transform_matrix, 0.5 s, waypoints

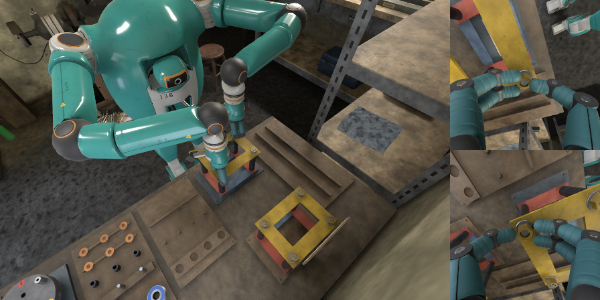R 500 -74 132, 0 0 -100, -93 36 0, 23, tips 0 -21 130, 12 19 130, -12 19 131. L 401 67 133, 1 -1 -100, -91 41 -1, 11, tips 0 15 129, 12 -13 130, -12 -13 130. Base. Camera 794 -252 705, -49 34 -80, 62 78 -5
right matrix: -0.364 -0.931 0.001 0.500 -0.931 0.364 0.000 -0.074 -0.001 -0.001 -1.000 0.132; gripper: 0.023; thumb: 0.000 -0.021 0.130; index: 0.012 0.019 0.130; middle: -0.012 0.019 0.131
left matrix: -0.414 -0.910 0.005 0.401 -0.910 0.414 -0.008 0.067 0.005 -0.008 -1.000 0.133; gripper: 0.011; thumb: 0.000 0.015 0.129; index: 0.012 -0.013 0.130; middle: -0.012 -0.013 0.130
base: 0.000 0.000 0.000

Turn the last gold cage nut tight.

right matrix: 0.360 -0.933 0.001 0.501 -0.933 -0.360 0.001 -0.075 -0.001 -0.001 -1.000 0.132; gripper: 0.011; thumb: 0.000 -0.015 0.130; index: 0.012 0.014 0.130; middle: -0.012 0.014 0.131
left matrix: -0.922 -0.387 0.004 0.401 -0.387 0.922 -0.007 0.067 -0.001 -0.008 -1.000 0.132; thumb: 0.000 0.016 0.129; index: 0.012 -0.014 0.130; middle: -0.012 -0.014 0.130
